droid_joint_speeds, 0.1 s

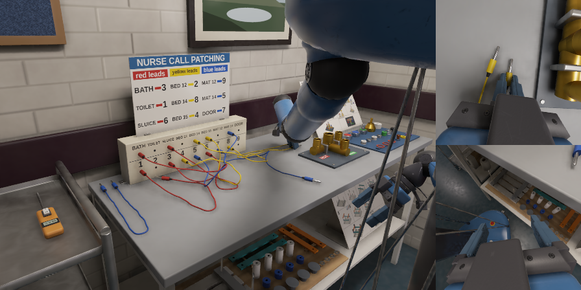R joints -24 -17 128 40 -94 -62, 285 34 762, -6 68 -73, 100 9 0, 94. L joints 5 49 49 19 -84 -54, 755 204 797, 27 -31 -91, -75 -66 0, 13. Torso joints 537. Base. Camera -560 358 1269, 93 14 -35, 15 -99 0

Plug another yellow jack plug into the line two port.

[0.00, 0.00, 0.01, 0.00, -0.01, 0.01, 0.00, 0.00, 0.00, 0.00, 0.00, 0.00, 0.00, 1.00, 0.000, 0.000, 0.000, 0.00]
